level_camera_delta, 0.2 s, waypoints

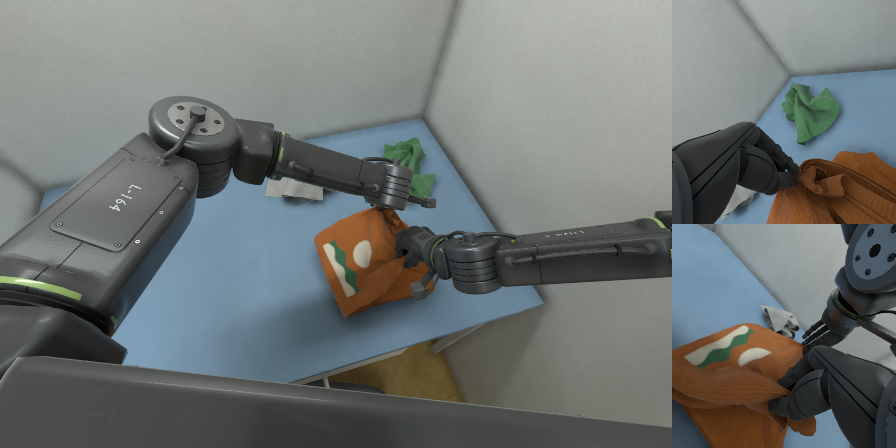R 138 556 270, -2 100 5, -44 -6 90, 2, tips 13 28 106, 18 42 105, 3 42 106, -11 39 102, -23 75 92. L 108 557 410, 0 100 0, -7 0 -100, 0, tips 10 -30 105, 20 -38 104, 2 -40 107, -10 -38 102, -23 -40 92. Base. Head 6 57. Camera 1494, 0 84 54, 100 0 0

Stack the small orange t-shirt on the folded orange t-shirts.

R502505500500500500498t501522492i498490496m501494497r500500500l500500500 L503505501t504480493i497507497m502507496r500500499l500500500 B500500500
